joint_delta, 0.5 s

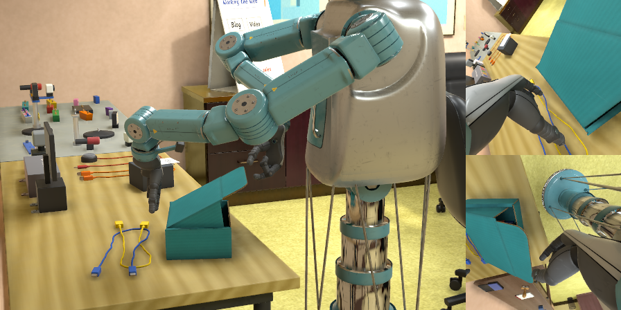R joints 82 28 -128 138 7 -52 -79, 284 7 967, 60 76 -25, -39 1 -92, 12, tips 15 28 124, 15 67 125, 6 43 74. L joints 60 7 -57 50 67 -74 -61, 533 63 892, 2 25 -97, 1 97 25, 64, tips 15 7 124, 15 -100 125, 6 -44 74. Torso joints 397. Base. Camera 410 1787 1416, -4 -97 -23, -100 5 -2

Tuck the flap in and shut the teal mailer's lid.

R498501499494495503498499t500500500i500500500m500500500 L501492500485499505494499t500499500i500501500m500500500 B500500500
